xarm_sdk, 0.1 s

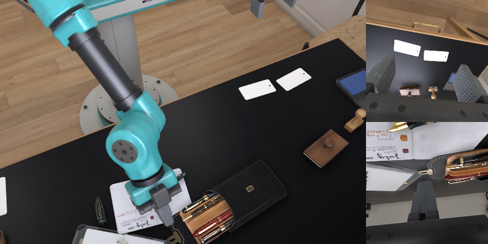R 894 -174 59, 55 6 -83, -11 99 0, 0. L 558 298 211, 0 0 -100, 0 100 0, 94. Camera 1158 -262 774, -53 26 -81, 44 90 0
right.set_servo_cartesian([894.3, -173.9, 59.5, 179.8, 33.8, -173.8])
right.set_gripper_position(0)
left.set_servo_cartesian([557.8, 297.6, 211.5, -179.9, 0.0, 180.0])
left.set_gripper_position(850)

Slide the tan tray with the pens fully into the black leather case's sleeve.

right.set_servo_cartesian([895.6, -173.4, 58.5, 179.8, 33.9, -173.7])
right.set_gripper_position(3)
